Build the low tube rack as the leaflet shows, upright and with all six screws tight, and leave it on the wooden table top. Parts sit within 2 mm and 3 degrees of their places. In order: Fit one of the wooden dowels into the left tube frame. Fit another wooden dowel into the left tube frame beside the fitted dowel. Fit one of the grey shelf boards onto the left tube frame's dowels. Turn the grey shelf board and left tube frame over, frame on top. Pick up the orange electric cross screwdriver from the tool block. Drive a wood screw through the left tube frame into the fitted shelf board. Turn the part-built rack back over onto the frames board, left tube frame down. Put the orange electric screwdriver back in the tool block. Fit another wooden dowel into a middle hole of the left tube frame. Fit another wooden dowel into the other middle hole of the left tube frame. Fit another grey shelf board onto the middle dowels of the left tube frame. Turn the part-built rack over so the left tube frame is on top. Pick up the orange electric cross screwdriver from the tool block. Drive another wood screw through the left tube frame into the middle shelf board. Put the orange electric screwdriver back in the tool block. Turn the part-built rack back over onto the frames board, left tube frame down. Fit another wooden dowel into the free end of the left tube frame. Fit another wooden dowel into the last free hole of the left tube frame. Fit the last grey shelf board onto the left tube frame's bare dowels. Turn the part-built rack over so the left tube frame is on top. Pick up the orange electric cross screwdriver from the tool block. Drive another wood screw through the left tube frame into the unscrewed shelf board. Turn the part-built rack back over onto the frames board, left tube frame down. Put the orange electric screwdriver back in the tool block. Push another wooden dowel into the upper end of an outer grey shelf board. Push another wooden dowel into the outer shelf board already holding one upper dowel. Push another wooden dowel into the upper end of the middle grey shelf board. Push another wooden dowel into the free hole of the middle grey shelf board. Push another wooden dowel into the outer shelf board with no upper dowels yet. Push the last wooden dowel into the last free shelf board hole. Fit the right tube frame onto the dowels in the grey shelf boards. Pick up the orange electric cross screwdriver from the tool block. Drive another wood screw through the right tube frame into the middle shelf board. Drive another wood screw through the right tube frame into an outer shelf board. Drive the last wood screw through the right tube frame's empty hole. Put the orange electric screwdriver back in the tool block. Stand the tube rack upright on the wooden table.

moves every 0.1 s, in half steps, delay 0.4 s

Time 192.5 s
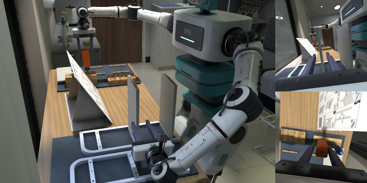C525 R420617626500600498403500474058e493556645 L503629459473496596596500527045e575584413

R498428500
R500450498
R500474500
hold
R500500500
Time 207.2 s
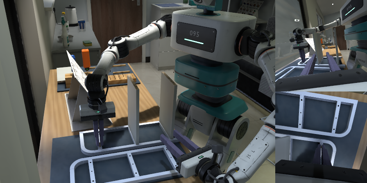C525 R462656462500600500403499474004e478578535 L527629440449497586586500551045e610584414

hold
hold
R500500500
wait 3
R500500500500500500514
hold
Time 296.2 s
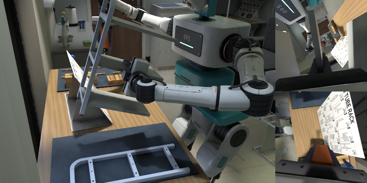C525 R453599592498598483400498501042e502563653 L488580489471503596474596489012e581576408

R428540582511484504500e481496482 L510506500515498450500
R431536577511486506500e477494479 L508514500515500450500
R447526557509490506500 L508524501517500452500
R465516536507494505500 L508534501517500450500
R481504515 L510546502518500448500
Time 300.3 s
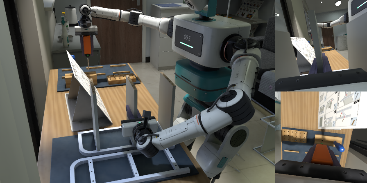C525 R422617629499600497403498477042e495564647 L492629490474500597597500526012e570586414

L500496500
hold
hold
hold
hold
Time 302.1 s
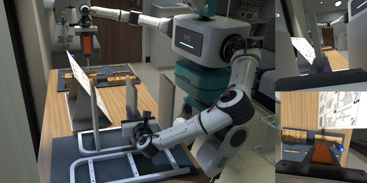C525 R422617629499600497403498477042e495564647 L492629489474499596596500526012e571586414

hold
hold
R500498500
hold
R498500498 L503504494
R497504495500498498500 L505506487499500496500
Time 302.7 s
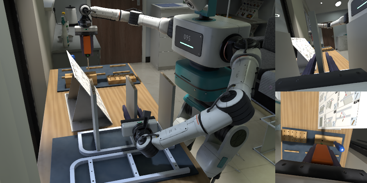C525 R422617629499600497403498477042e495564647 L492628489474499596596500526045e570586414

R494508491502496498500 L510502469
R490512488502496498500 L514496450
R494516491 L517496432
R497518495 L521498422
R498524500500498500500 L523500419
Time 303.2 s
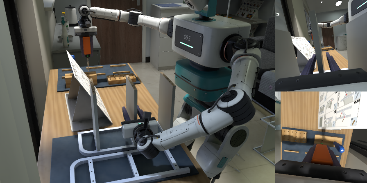C525 R422618628500600497403499476042e494564647 L493629487474500597596499526045e571586413

R500530500 L521500421
R500538500 L516500436
R500546500 L512500459
R500546500 L506500479
R500538502
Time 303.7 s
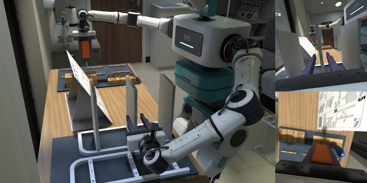C525 R420624626500600498404500473042e493565645 L498629467473500596596499527045e576585411

R500526502
R502514502
R502506500
R500500500
hold
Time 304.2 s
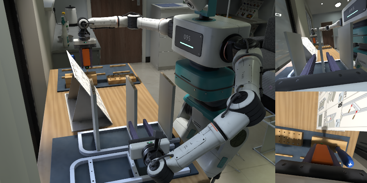C525 R420636626501600498404500473042e493568645 L500629459474500596596499526045e577586411

hold
hold
R500500500502500500516
hold
R500498502
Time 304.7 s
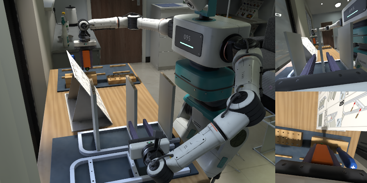C525 R420638626501600498404500473042e493569645 L500629459474500596596499526045e577586411

hold
hold
R500494500
R500486500
R500472498
R500458500
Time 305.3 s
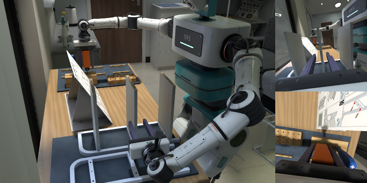C525 R420637627500600499404500474058e493569645 L500629459474500596596499526045e577586411

R500440500
R500428500
R500420500
R500418500
R500422500
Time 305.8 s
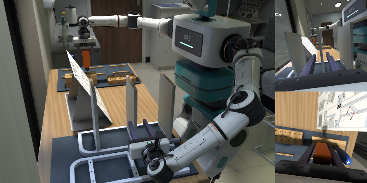C525 R420631626500600499404500473058e493568645 L500629459474500596596499526045e577586411

R500432500
R500452500
R500472498
R500488500
hold
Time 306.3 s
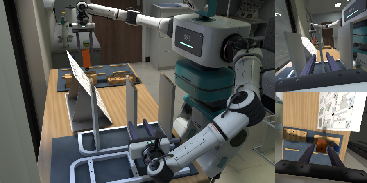C525 R420610626500600499404500473058e491562643 L500629459474500596596499526045e577586411

hold
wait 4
R500494500e502486500 L500492500e494488501
R500478500e502472500 L500478500e494474501
R500462500e502462500 L500464500e498462502
R500456500e500456500 L502456500e500456500
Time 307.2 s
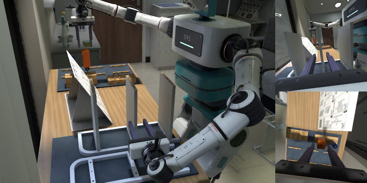C525 R420603626500600499404500473058e490560641 L500629459474500596596499526045e577586411

R500456500e500454500 L500456500e498454500
R500464500e500462500 L500464500e498462500
R500480500e498480500 L500480500
hold
hold
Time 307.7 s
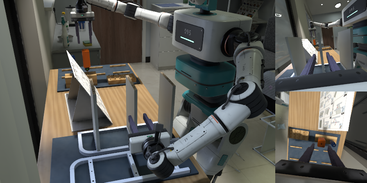C525 R420595626500600499404500473058e490552641 L500621459474500597597499526045e577578411

hold
hold
hold
B500500505
B500500518
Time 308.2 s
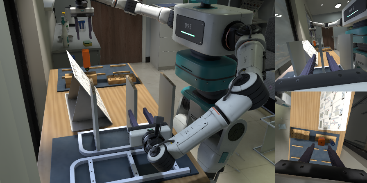C525 R420590627501600499404500473058e490547641 L500616459474500596596499526045e576572411

R500500498 B500500536
R499498496 B500500551
R499498496500500500500 L503500496 B500500559
L502500498 B500500562
R500500500 B500500560
B500500552
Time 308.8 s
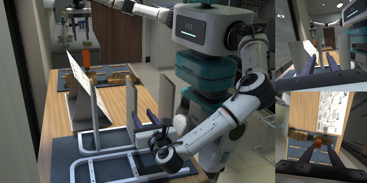C525 R416590617501600499405500468058e485547635 L505616455468500595595499532045e584572411

B500500539
B500500522
R499502504 L498500502
R499502506 L497500504
R499500504
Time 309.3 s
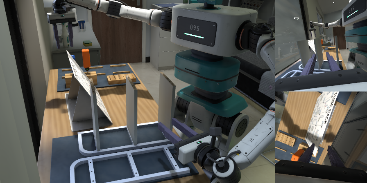C525 R404590577501600499415500448058e466547610 L527616438448500585585499552045e614572413

L500500500
hold
hold
hold
R513494508495506503460
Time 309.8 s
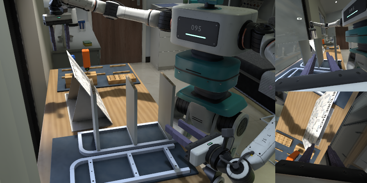C525 R402590570501600499417500445058e464547606 L530616437445500583583499555045e618572414

R529488518489514506500
R553492530485524505500
R576502539484532501500
R593524546489534494500
R599544549494534487500
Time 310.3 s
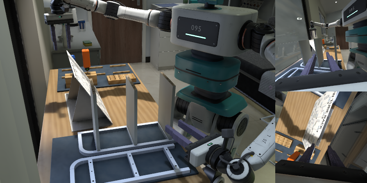C525 R404589571499600496415497447058e465547608 L530617436445500583583498555045e618572414

R597560549497530481500
R592570550500524480500
R585574555502518480500e566516547
R581576558503514482500e567520543
R576578563503510486500
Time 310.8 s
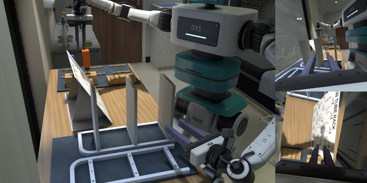C525 R427595583499599487403495475018e481554633 L531616436445500583583499555045e618572414

R571578568504504491500
R564574573505498495500
R559572574504496499500e580508527
R556572580505492505500e591508525
R553570585506488509500e594502520
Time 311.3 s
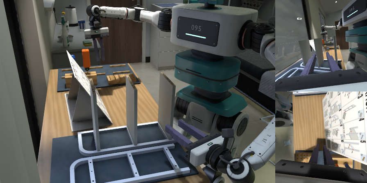C525 R449616599511599489401510490018e501559647 L531616436445500583583499555045e618572414

R547564584508486512500e591500513
R540556579510484514500e584502506
R527542560508486512500e565502502
R517526540505492507500e541502500
R508512520504496503500
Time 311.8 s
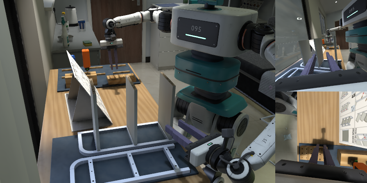C525 R465636621508600495402507483018e525560655 L531616436445500583583499555045e619573414

R503504507
R500500500500500500500
hold
R500500500
hold
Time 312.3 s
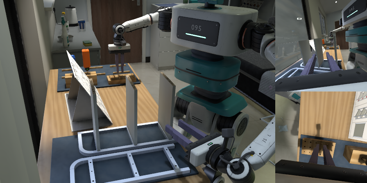C525 R470645633500600500403500474018e540561656 L531616436445500583583499555045e618572414

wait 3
R498508500
R496520497
R496528497e487492502
R496532499e482486501
R498530500e487490502
R500524498500500502500
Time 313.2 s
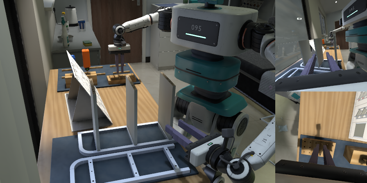C525 R470646633500600500403500474018e540561656 L531616436445500583583499555045e618572414

R500516498
R500510500
hold
hold
R500500500
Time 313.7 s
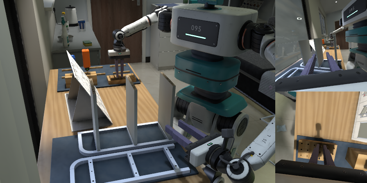C525 R470654632500600500403500474018e536559656 L531617436445500583583499555045e618573414

hold
hold
hold
R500500500500500500482
hold
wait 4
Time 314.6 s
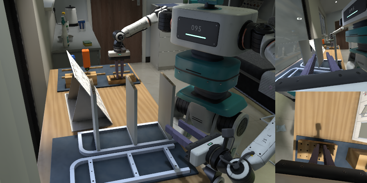C525 R470655633500600500403500474018e536559656 L531616436445500583583499555045e618572414

R500496500
R500490500
R500480500
R500470500
R503462496
R504456491498500498500e506496499
